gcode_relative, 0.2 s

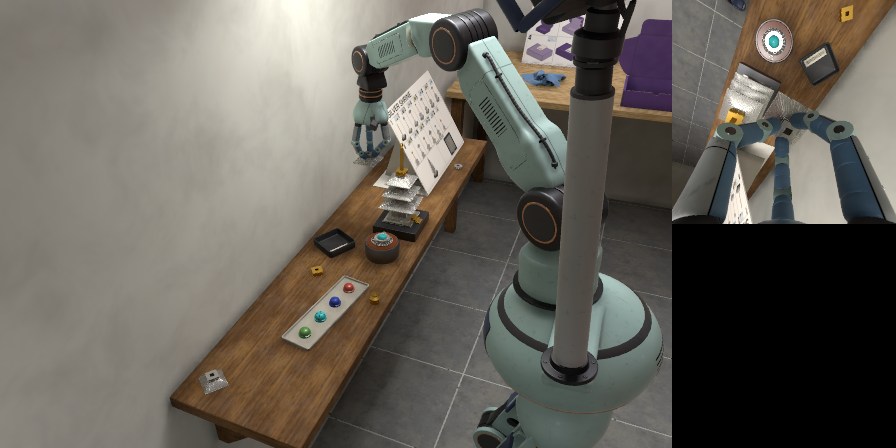R 505 -318 266, 3 1 -100, 100 -2 3, 18, tips 0 -12 145, 17 7 146, -18 7 146. Base. Camera -67 991 961, 39 -74 -54, -90 -44 -5

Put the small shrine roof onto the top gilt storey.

G91 G1 X-8.7 Y-38.0 Z25.3 A0.2 B-0.2 C0.9 S2.9
